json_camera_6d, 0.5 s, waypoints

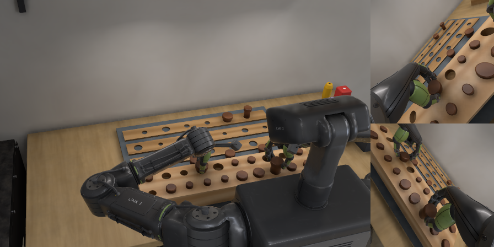R 292 118 1342, -4 76 65, -65 -51 56, 34, tips 15 21 124, 24 70 125, 6 71 124, -10 43 56, -22 42 51. L 53 131 1351, -3 76 64, -3 64 -77, 34, tips 16 -21 124, 24 -70 125, 5 -70 125, -10 -43 56, -22 -42 51. Base. Camera 1035, 3 -79 -61
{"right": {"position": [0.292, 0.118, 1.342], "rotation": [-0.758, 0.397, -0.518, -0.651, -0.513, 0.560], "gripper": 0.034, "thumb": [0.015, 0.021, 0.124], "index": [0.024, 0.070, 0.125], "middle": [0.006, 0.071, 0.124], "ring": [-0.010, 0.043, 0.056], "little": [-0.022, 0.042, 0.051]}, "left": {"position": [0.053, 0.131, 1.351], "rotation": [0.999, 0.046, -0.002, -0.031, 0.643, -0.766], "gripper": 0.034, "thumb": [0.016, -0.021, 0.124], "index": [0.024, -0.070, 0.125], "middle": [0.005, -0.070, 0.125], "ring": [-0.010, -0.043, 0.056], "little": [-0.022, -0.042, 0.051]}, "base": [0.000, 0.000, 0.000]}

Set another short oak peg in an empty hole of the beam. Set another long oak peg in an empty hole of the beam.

{"right": {"position": [0.292, 0.109, 1.337], "rotation": [-0.758, 0.396, -0.518, -0.651, -0.507, 0.565], "gripper": 0.042, "thumb": [0.015, 0.016, 0.124], "index": [0.024, 0.075, 0.126], "middle": [0.007, 0.075, 0.125], "ring": [-0.011, 0.043, 0.056], "little": [-0.021, 0.042, 0.051]}, "left": {"position": [0.053, 0.122, 1.346], "rotation": [0.999, 0.046, -0.001, -0.030, 0.639, -0.769], "gripper": 0.042, "thumb": [0.016, -0.016, 0.124], "index": [0.024, -0.075, 0.125], "middle": [0.005, -0.074, 0.125], "ring": [-0.011, -0.043, 0.056], "little": [-0.021, -0.042, 0.051]}, "base": [0.000, 0.000, 0.000]}
